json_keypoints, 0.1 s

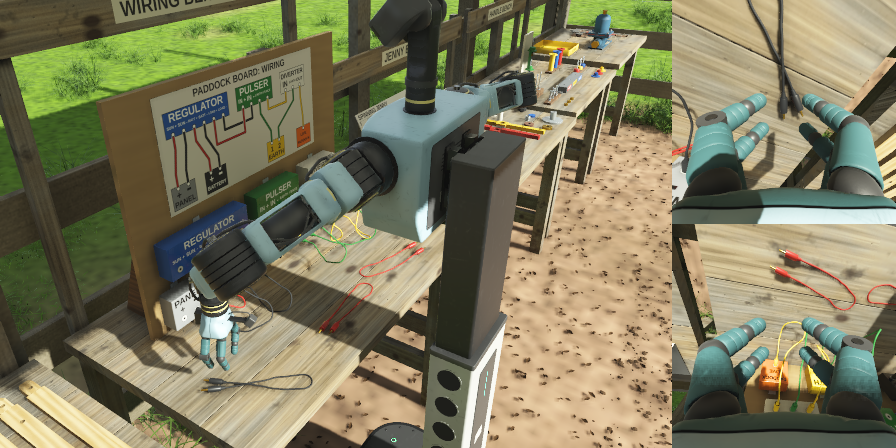R 298 -402 237, 7 2 -100, -18 98 1, 36, tips 19 -26 131, 19 26 131, -19 26 131, -19 -26 131. L 336 367 90, 0 0 -100, -39 92 0, 36, tips 19 26 131, 19 -26 131, -19 -26 131, -19 26 131. Base. Camera -446 1030 992, 49 -72 -49, -83 -56 -2
{"right": {"points": [290.5, -404.4, 357.2, 303.3, -429.9, 237.3, 293.4, -374.7, 237.6], "thumb": [18.7, -26.2, 131.0], "index": [18.6, 26.0, 131.0], "middle": [-18.6, 25.8, 131.2], "ring": [-18.6, -25.8, 131.2]}, "left": {"points": [336.1, 366.7, 210.2, 324.7, 393.0, 90.3, 346.8, 341.5, 90.0], "thumb": [18.6, 26.3, 131.4], "index": [18.6, -25.9, 131.3], "middle": [-18.6, -25.7, 131.4], "ring": [-18.6, 25.8, 131.2]}, "base": [0.0, 0.0, 0.000]}

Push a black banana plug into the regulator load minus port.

{"right": {"points": [290.2, -404.3, 357.2, 302.9, -429.6, 237.3, 293.0, -374.5, 237.7], "thumb": [18.7, -26.4, 131.1], "index": [18.6, 26.1, 130.9], "middle": [-18.6, 25.8, 131.1]}, "left": {"points": [336.0, 365.8, 195.1, 324.8, 391.9, 75.2, 347.6, 340.8, 75.0], "index": [18.6, -25.6, 131.2], "middle": [-18.6, -25.8, 131.3], "ring": [-18.6, 25.7, 131.1]}, "base": [-0.1, -0.1, 0.000]}
